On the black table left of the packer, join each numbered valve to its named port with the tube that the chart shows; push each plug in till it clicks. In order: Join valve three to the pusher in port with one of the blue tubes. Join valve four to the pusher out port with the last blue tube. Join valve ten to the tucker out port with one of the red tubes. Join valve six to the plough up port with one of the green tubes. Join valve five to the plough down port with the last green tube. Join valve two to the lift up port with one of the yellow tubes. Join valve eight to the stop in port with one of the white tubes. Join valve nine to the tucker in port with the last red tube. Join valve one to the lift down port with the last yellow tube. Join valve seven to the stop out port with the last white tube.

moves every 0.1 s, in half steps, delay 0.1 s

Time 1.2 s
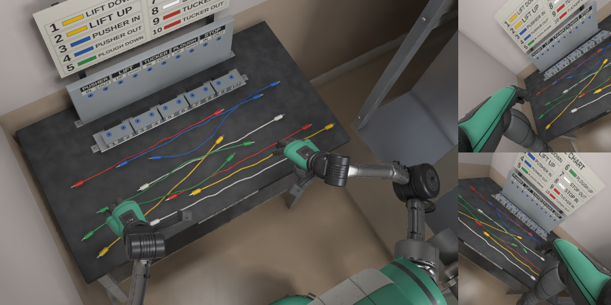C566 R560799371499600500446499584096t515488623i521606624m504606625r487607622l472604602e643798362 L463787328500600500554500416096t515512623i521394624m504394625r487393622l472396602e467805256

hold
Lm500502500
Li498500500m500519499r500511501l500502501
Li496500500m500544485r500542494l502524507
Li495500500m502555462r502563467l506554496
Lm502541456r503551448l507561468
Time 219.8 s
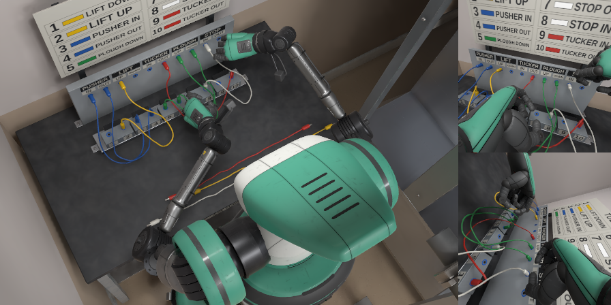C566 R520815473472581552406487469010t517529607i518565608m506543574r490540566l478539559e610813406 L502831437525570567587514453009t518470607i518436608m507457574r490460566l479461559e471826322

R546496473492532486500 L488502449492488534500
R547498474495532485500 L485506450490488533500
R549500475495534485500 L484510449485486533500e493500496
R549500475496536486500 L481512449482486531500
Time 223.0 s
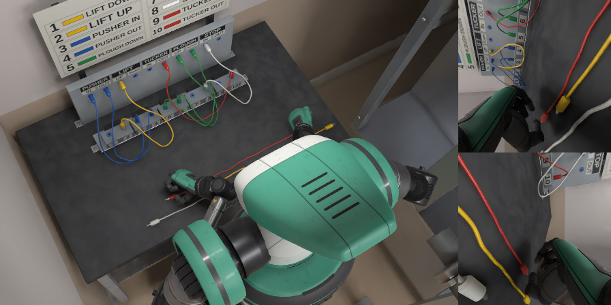C566 R588862439558574533451499587010t517529607i518564608m506543574r490540566l478539559e649813366 L478863373441574467549500413009t518470607i518436608m507457574r490460566l478461559e484835291

R501522498500494500500 L499524497499516502500
R500524500 L498524499
R499522502 L497520505
R495514504 L494514515
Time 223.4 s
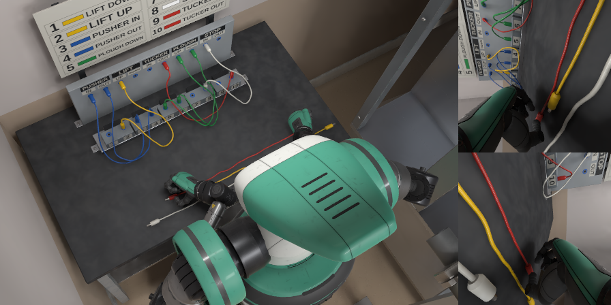C566 R589865438557574535449499586010t517529607i518564608m506543574r490540566l478539559e650813365 L478866373438573471542500409009t518470607i518436608m507457574r490460566l478461559e482834288

R495510509 L492508521
R495506509 L491506520
R497506505 L494506515
L496504507
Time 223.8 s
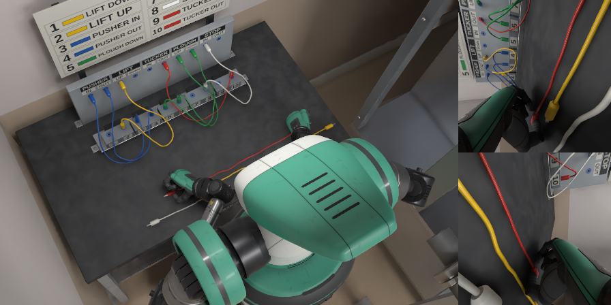C566 R588868440557574535449499586010t517529607i518564608m506543574r490540566l478539559e648815365 L476869377438573471543500409009t517470607i518436608m507457574r490460566l478461559e482834290

Lt501500500
hold
Rt501503500i500497500 Lt501497500i500503500
Rt501504500i501495500 Lt501495500i501505500
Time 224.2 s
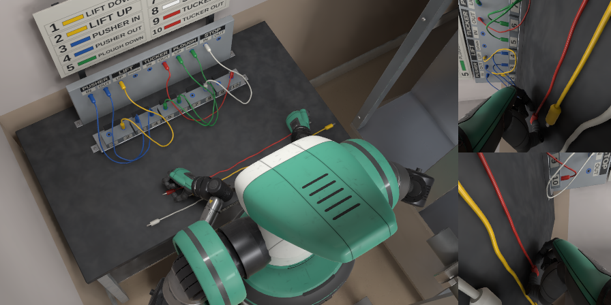C566 R587868440557574535449498586009t517529606i518564608m506543574r490540566l478539559e648815365 L476869377438573471542500409009t517470606i518437607m507457574r490460566l478461559e482834291

Rt501504500
Rt501503500i501495500 Li501505500
Ri500495500 Li500504500
Rt500502500 Lt501502500i499500500
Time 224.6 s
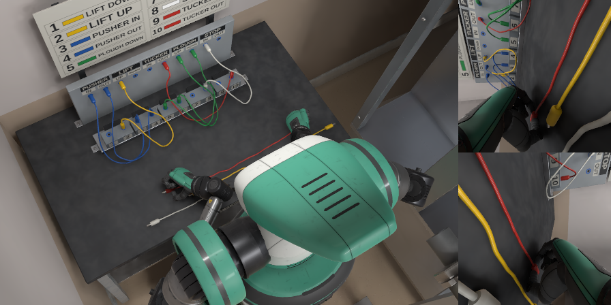C566 R587868440557574535449498586004t517533606i518560608m506543574r490540566l478539559e648815365 L476869378438573472542501409003t517466606i518440607m507457574r490460566l478461559e482834291

Rt501502498i501496498r500500499 L500504500498500499500t501493496i501508496m500500499r500500498l500499499
Rt502511493i503488493m500500497r500500497l501500498 Lt502484490i503515490m500500497r500500497l501500497
Rt503519488i504481487 Lt503478487i504520487l501499497
Rt502521487i503480486m501500497r500500497l501500497 Lt503479487m500500497r500500497
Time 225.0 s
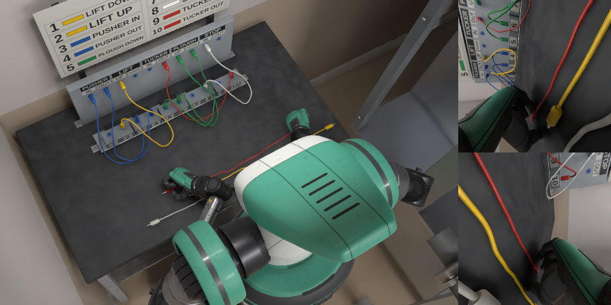C566 R587868440557574535449498586002t518534605i520558607m506543574r490540565l479539559e648815365 L476869378439574471543500410002t517466606i518442607m507457573r490460565l479461558e482834291

R499504497t503522487i502479486m501500497r500500497 L503502499t503478486i504522485m500500497r500500497l501500498
R498496499t503522486m500500497l500500498 L504496500i504522485m500500497r500500497l500500498
R497486498m500500497r500500497l500500498 L504486500m500500497r500500497l500500498
R495478497t503521486i504480486m500500497r500500497l500500498 L505476503t503479487i504520486m500500497r500500497l500500498
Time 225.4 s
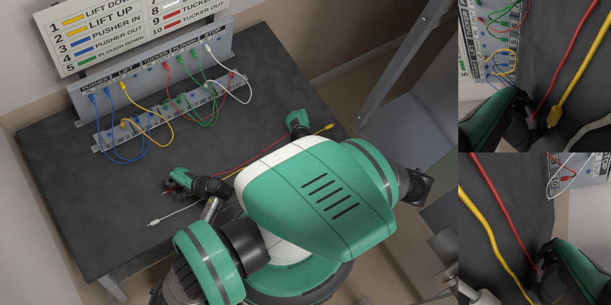C566 R587867440557575535449498586001t518535606i519558608m506543569r491540561l479540555e648815365 L476868378439574471542500409001t517465606i519442608m507457568r491460561l479460555e482834292

R495472497t502517489i503484489m500500497l500501498 L507472504t502483490i503516489m500500497l500499498
R493470496t501512493i502488492m500500497r500501497l500501498 L507472504t501488493i502512492m500500497r500499497l500499498
R493474496t501510494i502489493m500500497l500501498 L507474504t501490494i502511493m500500497l500499498
R495486497l500501498 Lm500499498
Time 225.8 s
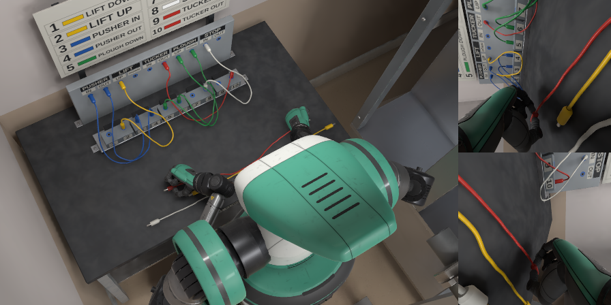C566 R586862439557574535449498586001t518535606i519558608m506543566r491540558l479540553e648814366 L477863379439574471542500409001t517465607i518442608m507456565r491460558l479460552e483835293

Rm500501498r499501499 L502494501r499499499l500499499
L500498500
hold
R495496501m500501500r500502499 L500496500r500498499
